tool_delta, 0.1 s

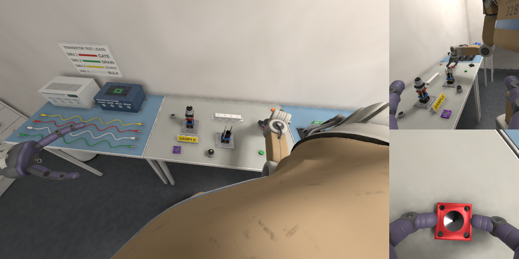R 445 638 459, 32 87 38, 77 0 -63, 37, tips 0 -28 130, 0 26 130. L -318 314 161, 96 7 29, 28 12 -95, 126, tips 0 75 146, 0 -74 147. Base. Camera 646, 0 81 58, 100 0 0

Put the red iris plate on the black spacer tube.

R508495476501501499485t500504498i500497499 B500500500
